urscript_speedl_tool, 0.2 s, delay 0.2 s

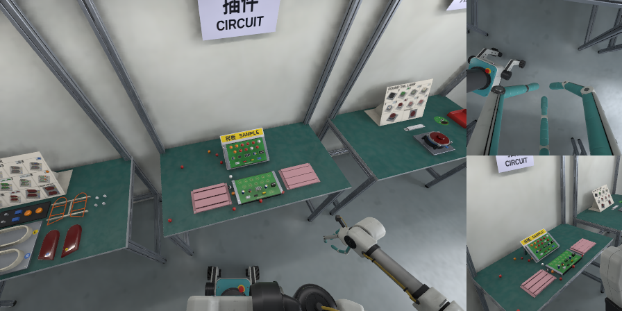R 484 1037 209, -8 99 6, 99 9 -11, 27, tips 0 -20 199, 17 10 199, -18 10 199. Base. Camera 1881, 0 81 59, 100 1 0

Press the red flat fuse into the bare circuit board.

speedl(in_tool([0.112, -0.041, 0.025, 0.32, 0.25, -0.59]), a=5)
rq_move(216)
set_thumb([0.000, -0.006, 0.001])
set_index([0.000, 0.000, 0.000])
set_middle([0.000, 0.000, 0.000])
set_base([0.000, 0.000, 0.00])
